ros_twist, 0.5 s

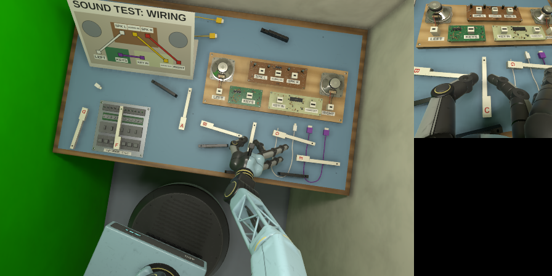R 615 -106 72, 66 5 -75, 13 -99 4, 18, tips 0 -22 176, 30 124 157, 0 20 178, -30 124 157. Base. Camera 500 14 1205, 6 3 -100, 39 -92 -1

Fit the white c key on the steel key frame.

twist: {linear: {x: 0.003, y: -0.021, z: -0.032}, angular: {x: 0.02, y: -0.02, z: 0.01}}
gripper: {position: 0.019}
thumb: {thumb_x: 0.000, thumb_y: 0.000, thumb_z: 0.000}
index: {index_x: 0.000, index_y: 0.000, index_z: 0.000}
middle: {middle_x: 0.000, middle_y: 0.000, middle_z: 0.000}
ring: {ring_x: 0.000, ring_y: 0.000, ring_z: 0.000}
cmd_vel: {linear: {x: 0.000, y: 0.000}, angular: {z: 0.000}}
